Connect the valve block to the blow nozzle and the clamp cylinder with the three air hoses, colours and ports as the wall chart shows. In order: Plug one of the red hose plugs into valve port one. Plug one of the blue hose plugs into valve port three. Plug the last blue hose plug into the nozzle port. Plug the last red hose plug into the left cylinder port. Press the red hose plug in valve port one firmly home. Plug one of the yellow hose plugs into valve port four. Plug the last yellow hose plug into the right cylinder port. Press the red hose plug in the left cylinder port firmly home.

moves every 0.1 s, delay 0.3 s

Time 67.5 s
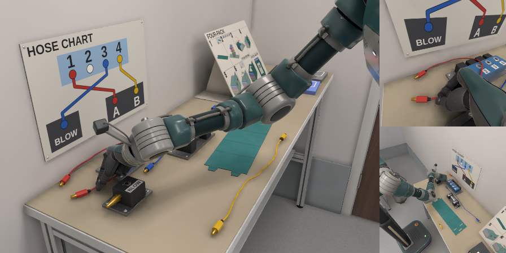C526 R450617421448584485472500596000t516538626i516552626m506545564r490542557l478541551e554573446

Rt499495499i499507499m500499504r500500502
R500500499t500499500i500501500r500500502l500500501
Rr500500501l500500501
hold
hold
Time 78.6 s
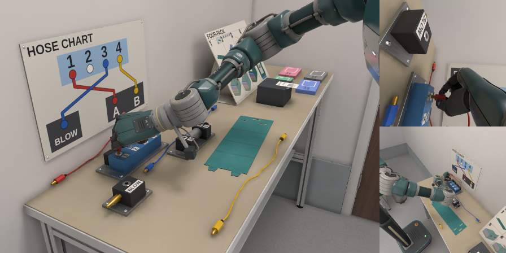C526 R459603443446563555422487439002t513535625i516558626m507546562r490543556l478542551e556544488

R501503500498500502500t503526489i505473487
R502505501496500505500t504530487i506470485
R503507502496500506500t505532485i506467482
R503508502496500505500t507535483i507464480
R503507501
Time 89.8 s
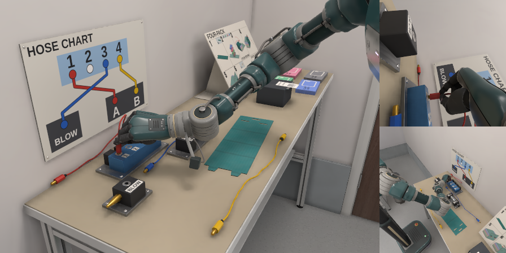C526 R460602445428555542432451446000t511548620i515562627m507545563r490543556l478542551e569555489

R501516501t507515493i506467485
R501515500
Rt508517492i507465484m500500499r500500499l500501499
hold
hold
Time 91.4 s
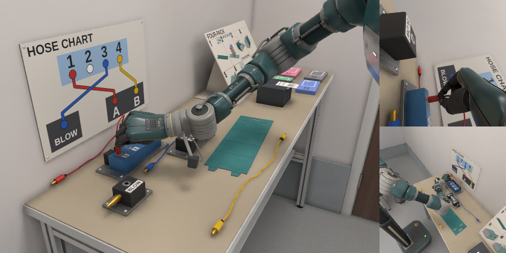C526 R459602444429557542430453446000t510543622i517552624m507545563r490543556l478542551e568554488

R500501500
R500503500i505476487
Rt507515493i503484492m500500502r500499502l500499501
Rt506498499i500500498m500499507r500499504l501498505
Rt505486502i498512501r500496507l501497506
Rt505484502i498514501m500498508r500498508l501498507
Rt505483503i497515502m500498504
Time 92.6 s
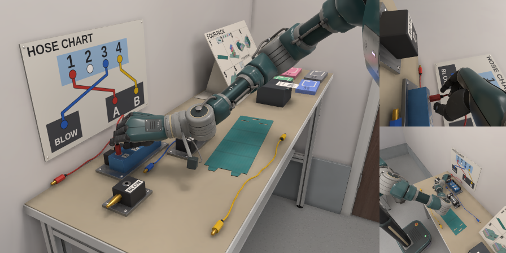C526 R459603444429557542430453446014t516526624i515567625m507542573r490540565l479539559e568555488

R504490491507500492500
R508487485510500487500t500497500i500502500e482481504
R512482477511500485500e477478502
R515480475511500485500
R512487481507500490500
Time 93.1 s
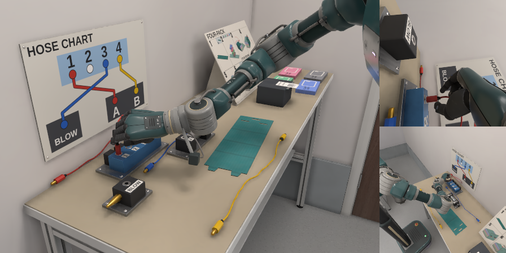C526 R460600442434559546427462443012t515528624i515566625m506543574r490540566l479539560e566552489

R506495492
hold
R500499500
hold
hold
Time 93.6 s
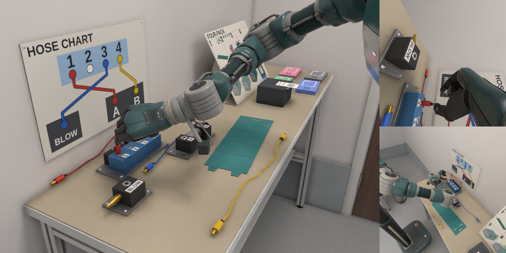C526 R466594435444563554422483439016t515525624i515568625m506544574r490540566l479539560e558545489

R502494500496505497500
R503489502492509493500
R505490503489511491500
R507495504489512492500
R508497505489512493500
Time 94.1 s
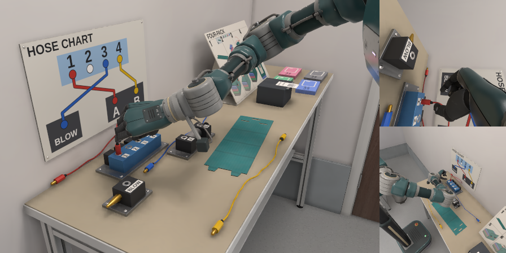C526 R466593435448567554419483444016t515525624i515568625m506544574r490540566l479539560e558545489

R508499505489512493500
R507500505489512493500e500497502
R506501505489512494500
R505501505489512495500
R506502504489512496500
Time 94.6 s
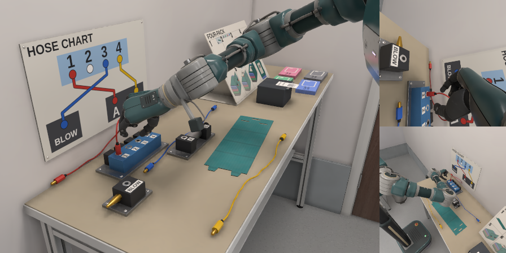C526 R470591438470583547407486465016t515525624i515568625m506544574r490540566l479539560e557544489

R506502504489512496500
R507502504488512497500
R506502504488512497500
R506502504488513498500
R506503504489513499500
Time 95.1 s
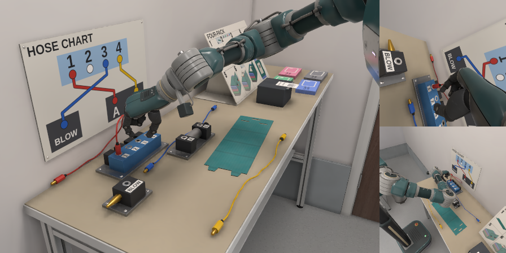C526 R474593440487593534401490488016t515525624i515568625m506544574r490540566l479539560e558544490

R506504504489513499500
R506504504489512499500e508502503
R505503505489512500500e509502504
R506503505489513501500e510504503
R507504504489513502500e512505503
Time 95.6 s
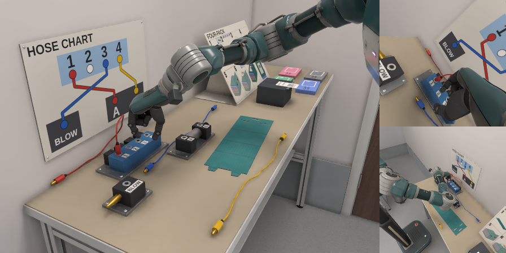C526 R477595442496599515401494513016t515525624i515568625m506544574r490540566l479539560e562547491

R507504504490513502500
R506505503490513503500
R506505503490513504500
R506505503490513504500
R507505504491513504500
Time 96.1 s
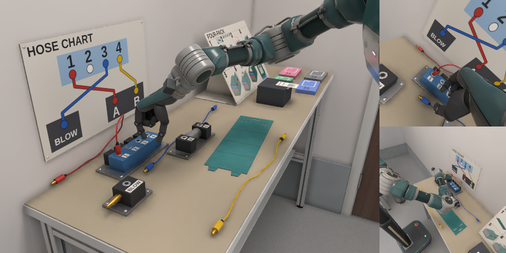C526 R480597445495600496407497537016t515525624i515568625m506544574r490540566l479539560e568549493

R507506503491513505500
R507506503491513505500
R507507503492513506500
R507507503493514506500
R507509502493514507500
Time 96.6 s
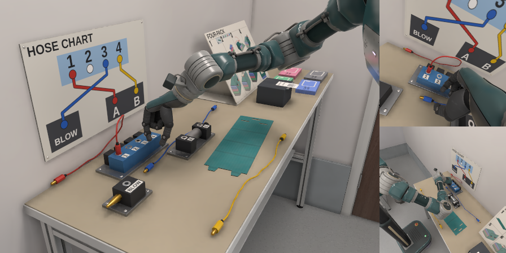C526 R482600446485597480419499558016t515525624i515568625m506544574r490540566l479539560e575553493

R506509501493513507500e514509497
R506511501493513508500e513509496
R503511500494514508500
R502512498495513508500
R500508497497508505500
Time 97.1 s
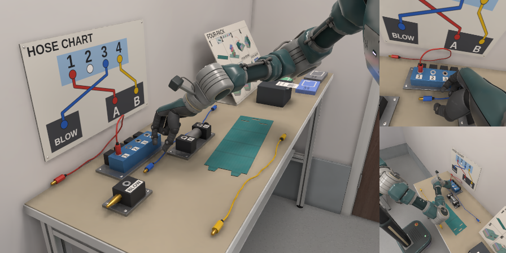C526 R485604448468591473435500576016t515525624i515568625m506544574r490540566l479539560e583558492

hold
R500500500
hold
hold
hold
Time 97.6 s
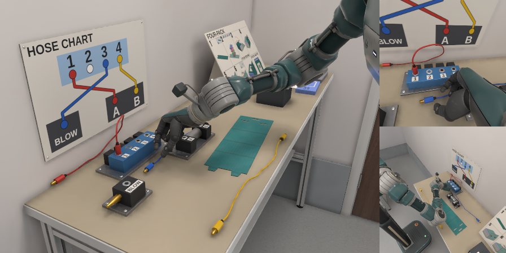C526 R484608448456586472447500585016t515525624i515568625m506544574r490540566l479539560e587563488

R494510493500501500500
R488521489500503500500
R488525489
R493520494
R498511497
hold
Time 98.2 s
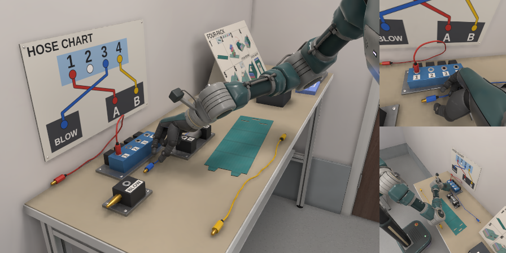C526 R482612446456586473449501586016t515525624i515568625m506544574r490540566l479539560e584566484

R500501499
hold
Rt499500500
R502500498501498500500
R508499496501493500500i500501500e506492510
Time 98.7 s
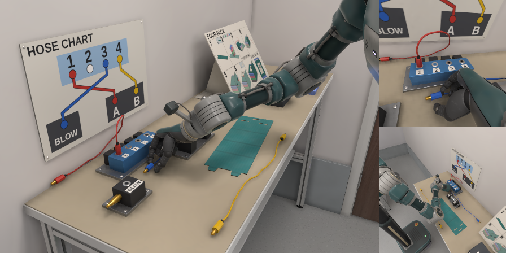C526 R480618445456586473449500586015t516525624i515568625m506544574r490540566l479539560e583569481

R513499494500488500500e511488516
R515499494500486500500e513487517
R514499495500486500500e512488516
R512499495500486500500e511487515
R509500496500489500500e508488512
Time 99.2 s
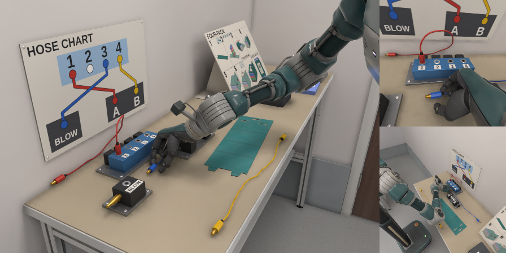C526 R483618443459586469440500580015t515526624i515569625m506544574r490540566l479539560e585566485

R503502499500494500500
R498503501
hold
R499503499
Rt499502500
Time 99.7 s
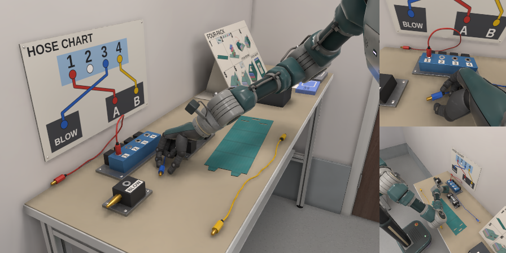C526 R488618442465586462426500568017t515525624i515569625m506544574r490540566l479539560e589561491

hold
R498502499t499503500
R494500500
R491499500
R493499499t500504499
R498499499501497501500
R501499499500490501500t500502499
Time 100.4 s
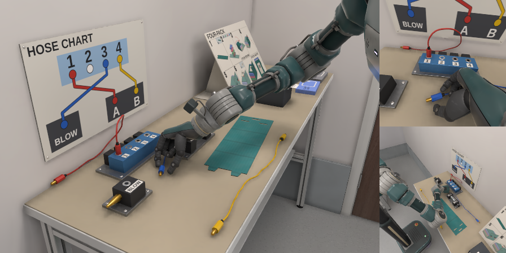C526 R487618443466586462426501567018t515523625i515569625m506544574r490540566l479539560e588560491

R501499499500484500500t500499500
R500499499500481500500
R500499499500483500500
R501501499
R501502499
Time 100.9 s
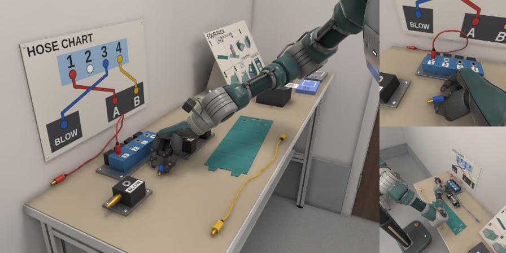C526 R485618442471586458418500558014t515527624i515569625m506544574r490540566l479539560e587558493

hold
hold
R500501499500493500500t499499501
R499500499500486500500t499498501i499499500
R498500499500483500500
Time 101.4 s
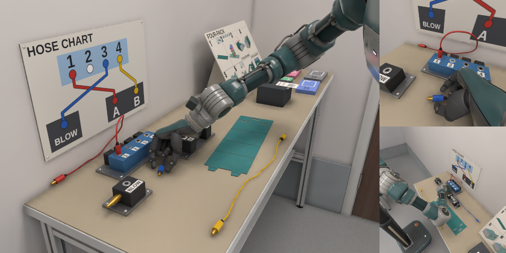C526 R485618442477586454411500545015t515526624i515569625m506544574r490540566l479539560e586553496

R498499500500484500500
R499500500500490500500t498498500
R500501500i500501500
R502501499
hold
